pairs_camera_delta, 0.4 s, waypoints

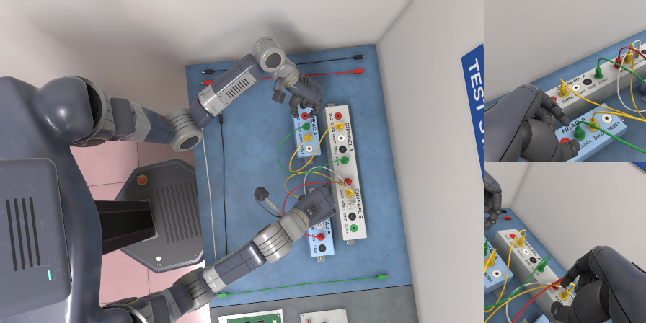R 195 81 1009, 21 -11 97, 81 -53 -24, 12, tips 15 28 124, 15 66 125, 7 43 74, -10 40 66, -22 40 59. L 176 -136 1097, -1 52 86, -100 -5 2, 11, tips 16 -28 124, 15 -66 125, 6 -43 68, -10 -40 61, -21 -39 55. Base. Camera 2012, 0 -11 -99

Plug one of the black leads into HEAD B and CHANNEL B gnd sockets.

R: position x=-56 y=+56 z=-1 rotation rx=-12.3 ry=+3.5 rz=+8.8 grip=-1 thumb thumb_x=+0 thumb_y=+0 thumb_z=+0 index index_x=+0 index_y=+0 index_z=+0 middle middle_x=+0 middle_y=-1 middle_z=+0 ring ring_x=+0 ring_y=+0 ring_z=+0 little little_x=+0 little_y=+0 little_z=+0 | L: position x=-47 y=-12 z=-41 rotation rx=+16.2 ry=+0.5 rz=-1.2 grip=+1 thumb thumb_x=+0 thumb_y=+0 thumb_z=+0 index index_x=+0 index_y=+0 index_z=+0 middle middle_x=+0 middle_y=-1 middle_z=+5 ring ring_x=+0 ring_y=+0 ring_z=+3 little little_x=+0 little_y=+0 little_z=+2 | base forward=+0 left=+0 turn_left=+0.0
